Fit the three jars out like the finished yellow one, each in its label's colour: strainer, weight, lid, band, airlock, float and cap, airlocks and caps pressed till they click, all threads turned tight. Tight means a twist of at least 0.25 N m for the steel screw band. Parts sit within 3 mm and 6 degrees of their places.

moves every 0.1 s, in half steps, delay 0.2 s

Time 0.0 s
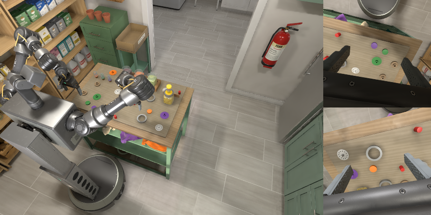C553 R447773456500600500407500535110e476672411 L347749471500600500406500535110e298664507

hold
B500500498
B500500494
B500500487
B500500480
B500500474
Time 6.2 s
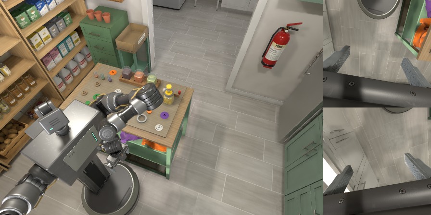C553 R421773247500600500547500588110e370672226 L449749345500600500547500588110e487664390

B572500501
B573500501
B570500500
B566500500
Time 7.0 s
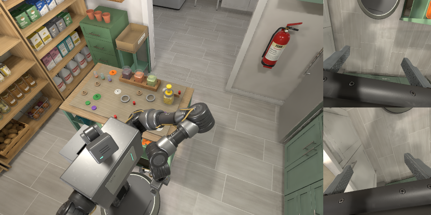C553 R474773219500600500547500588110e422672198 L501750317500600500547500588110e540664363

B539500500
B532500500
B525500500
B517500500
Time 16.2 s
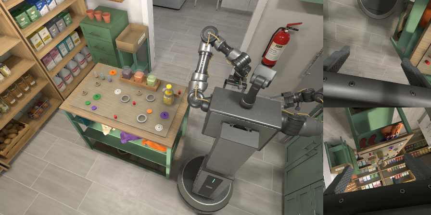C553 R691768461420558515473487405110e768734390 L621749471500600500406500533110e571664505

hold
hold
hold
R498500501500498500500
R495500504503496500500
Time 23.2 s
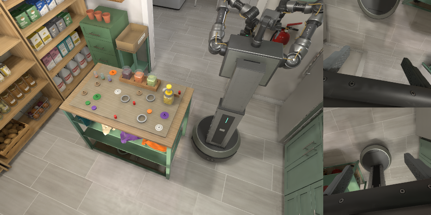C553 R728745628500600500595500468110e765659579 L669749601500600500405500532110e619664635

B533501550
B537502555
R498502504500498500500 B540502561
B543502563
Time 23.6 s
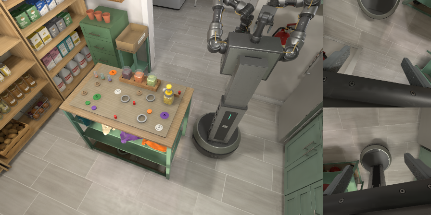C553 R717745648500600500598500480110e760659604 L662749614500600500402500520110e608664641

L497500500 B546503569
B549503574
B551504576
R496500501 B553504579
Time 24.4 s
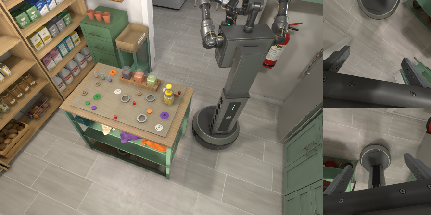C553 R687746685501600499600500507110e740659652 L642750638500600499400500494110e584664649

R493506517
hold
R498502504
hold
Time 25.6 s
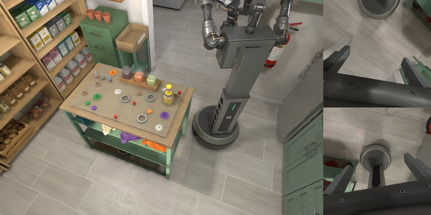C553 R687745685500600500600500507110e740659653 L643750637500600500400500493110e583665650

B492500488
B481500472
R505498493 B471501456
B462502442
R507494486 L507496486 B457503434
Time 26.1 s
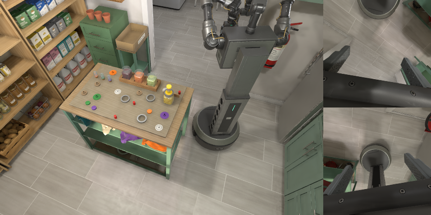C553 R691746682500600499600500504110e743659647 L645750636500600499400500497110e587665649

B453503431
R499498498 B454503433
B456503436
B462502443
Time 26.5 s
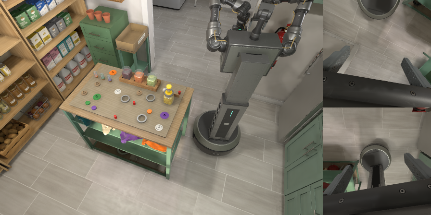C553 R715745654500600500599500484110e758659611 L660749617500600500401500516110e605665643

B470501456
R498502504 B479501470
R498504510 B489500484
R496504511 L498502510
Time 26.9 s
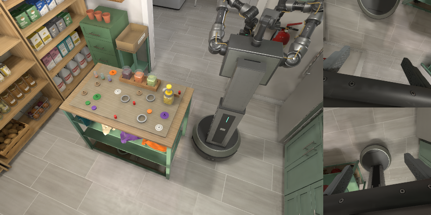C553 R729745626500600500595500468110e765659578 L669749600500600500405500532110e619665635

hold
L498502507
hold
hold
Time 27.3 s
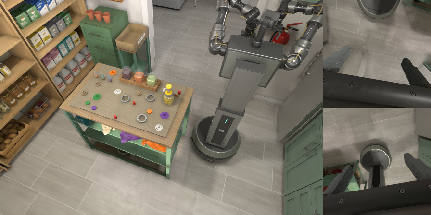C553 R730745623500600500594500466110e765659572 L670750598500600500406500535110e621665633

hold
hold
hold
hold
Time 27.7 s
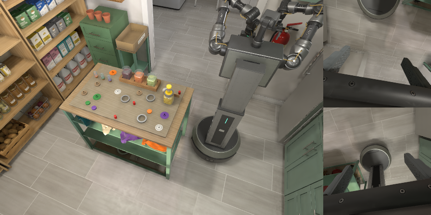C553 R730745623500600500594500465110e765659572 L670749597500600500406500535110e621665634

hold
L502498509506500498500e498490491
L508494525512500495500e496476483
L514490549522502492500e492462472
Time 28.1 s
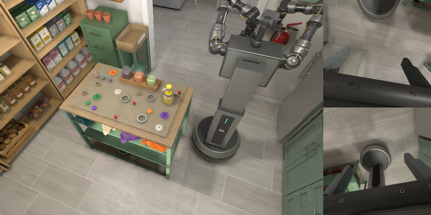C553 R730746624500600500594500465110e765659572 L670750598500600500406500535110e621665634

L521486570531502489500e495462470
L524484583538502486500e496458461
L527482586539502484500e500462463
L527480586541502483500e502466466
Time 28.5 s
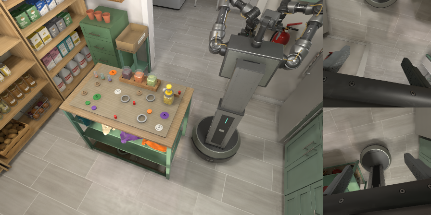C553 R730746623500600500594500465110e765659572 L673748609506599516407500536110e620657627

L527480586539502484500e508470467
L525478587541502483500e512476471
L525474584541502483500e514486480
L523470578541502483500e518482471
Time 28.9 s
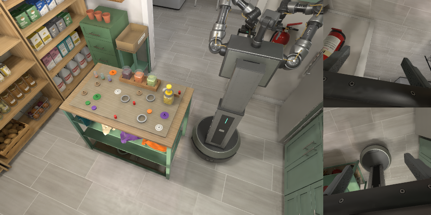C553 R730745623500600500594500465110e765659572 L678744624515591539407500537110e620652622

L522462571539502484500e518478466
L520452562539502484500e518482469
L519446555541502483500e519486473
L515438548541502483500e522476455
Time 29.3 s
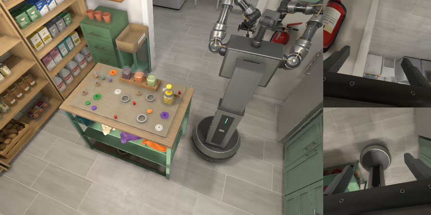C553 R730745623500600500594500465110e765659572 L683737641526573564408500538110e624647616

L513432542541502483500e522470446
L510424536540502482500e523476451
L512422532540502482500e523484462
L511420531538502483500e527486458
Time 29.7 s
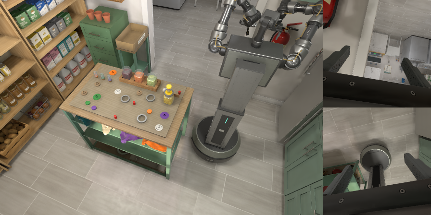C553 R730745623500600500594500465110e765659572 L686727650534552578408500539110e627644609

L511424531538502483500e537484444
L509426529537502484500e541488446
L507434523534502487500e538498462
L504448517525500489500
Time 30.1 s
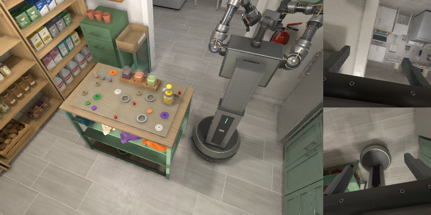C553 R730745623500600500594500465110e765659572 L688711657540525588409500541110e632640600

L503464513518500493500
L501482507509500495500
L498492504
L500498500502500499500
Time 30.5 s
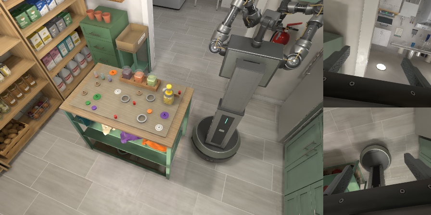C553 R731745623500600500594500465110e765659572 L690700660542506591409500542110e637640595

hold
hold
hold
hold
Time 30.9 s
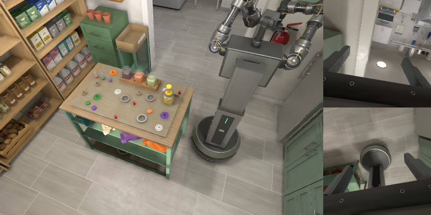C553 R730745623500600500594500465110e765659572 L689699661542503591409500542110e638640595

L490510501496498501500
L481522503488496505500
L467540505479494510500
L451556508471490512500
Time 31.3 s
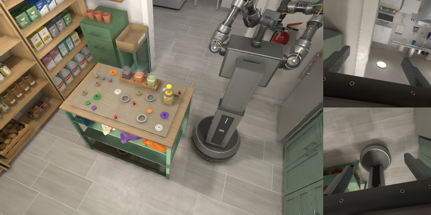C553 R730745623500600500594500465110e765659572 L689700661541504591409500541110e638640595

L440568507465488515500
R496500501 L437572507462486514500
R485498497 L439572506461486513500e438504541
R472496495 L442570503462488512500e438508541
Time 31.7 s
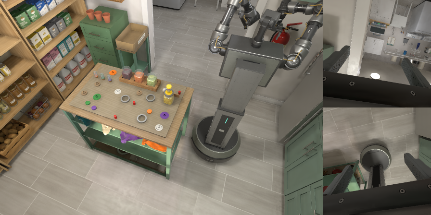C553 R730745623500600500594500465110e765659572 L681710662535524591407500536110e628640602

R459492493 L443568502462488512500e436514542
R451492489 L442566500461486510500e432524553
R447490491 L444560496460486508500e431530557
R445492492 L444556490460486508500e435528551
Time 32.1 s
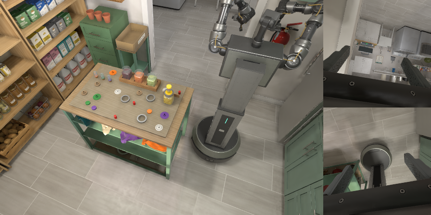C553 R726745622500600500594500465110e763658573 L669724663524549584404500527110e616642610

R445492492 L452546484460486508500
R448492489 L456538477461486507500
R448490489 L461528467460484506500
R448490489 L462522462460484506500
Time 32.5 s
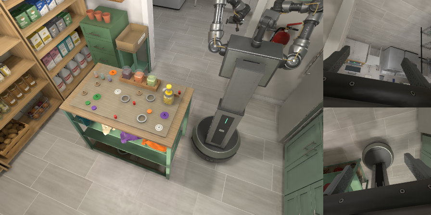C553 R715743621500600500594500465110e757657575 L658736661513572569402500518110e603647620

R445490489 L465516459461484504500
R447492491 L468514457460484503500
R447492491 L469510455460484500500
R448492492 L469510455460484500500e460510503
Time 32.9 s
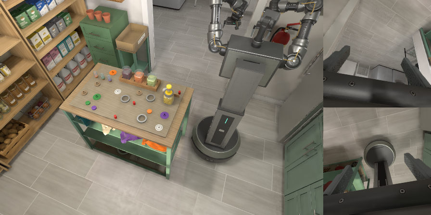C553 R704741619500600500594500465110e751656578 L650741654503588548400500507110e595648622

R450492491500502500500 L469510455462486499500
R455492491 L470510457462486499500
R471494494 L474508461466486498500
R486498499 L480506467472488498500
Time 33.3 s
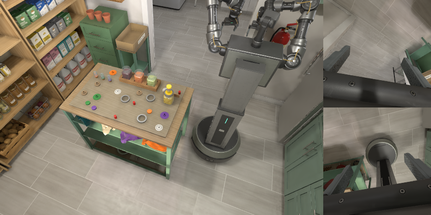C553 R694740617500600500594500465110e743655579 L644743645499597522400500496110e587651623

L489504478480492499500
L494502487489496499500
L498500494494498500500
hold
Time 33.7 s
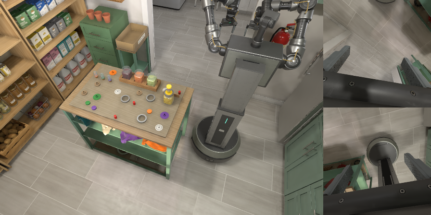C553 R689739617500600500594500465110e740655580 L639744639500600502401500488110e580655625

hold
hold
hold
hold
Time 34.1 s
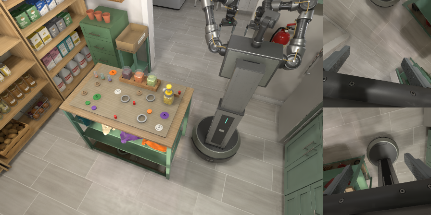C553 R690739616500600500594500465110e740655580 L639744638500600500401500487110e579655625

B501500501
B504500506
B508500513
B512500520
R498500504 B516500526
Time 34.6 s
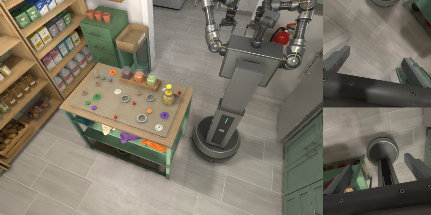C553 R689739617500600500594500465110e740655583 L638744638500600500401500486110e578655626

B521501533
R498500501 B525501540
L498500501 B529501546
R497502503 B532502550
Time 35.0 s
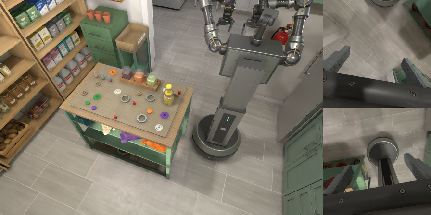C553 R685739625500600500596500472110e738654593 L632744643500600500402500480110e574655626

B535502556
B538502559
L497502500 B542503563
R498500501500498500500 B545503570
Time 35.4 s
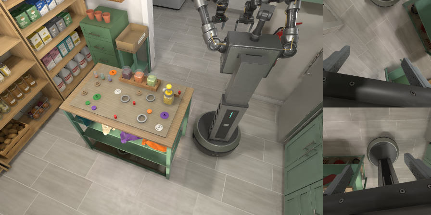C553 R672739642500600500599500486110e730655618 L618744651500600500406500465110e563655626

R497500503 B547503572
B549504575
L497500500 B551504578
B552504580
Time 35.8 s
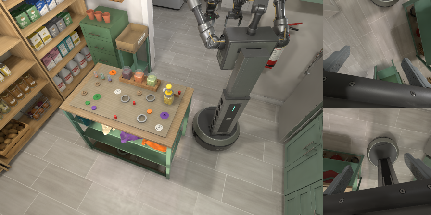C553 R653739661500600500600500507110e714655649 L598744660500600500415500447110e548655623

B554505582
B555505585
B556505584
B555505583
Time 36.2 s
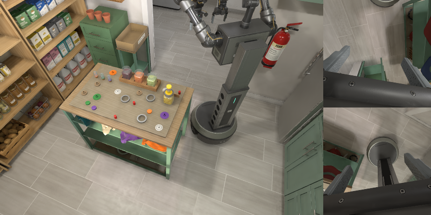C553 R620739680500600500594500534110e677655688 L567744663500600500433500426110e528655614

B556505584
B555505583
B554505582
B553505581
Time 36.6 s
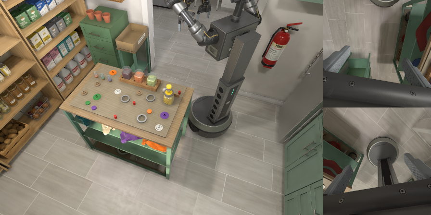C553 R585739689500600500582500557110e639655712 L539744660500600500454500411110e514655602

B552505578
B551504576
B548504572
B547504571
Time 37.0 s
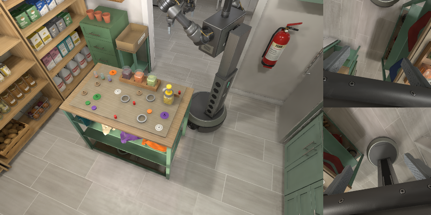C553 R555739690500600500568500574110e609655722 L516744651500600500474500403110e506655591

B544504567
B541503561
B538503556
B534503550
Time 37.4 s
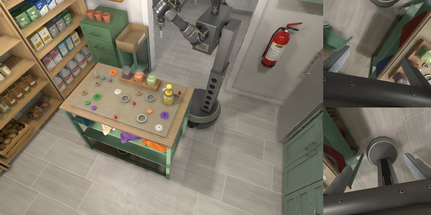C553 R526739684500600500550500587110e571655727 L496744638500600500496500400110e499655576

B531502545
L503498500 B528502538
R504498502 B524502532
B520501526
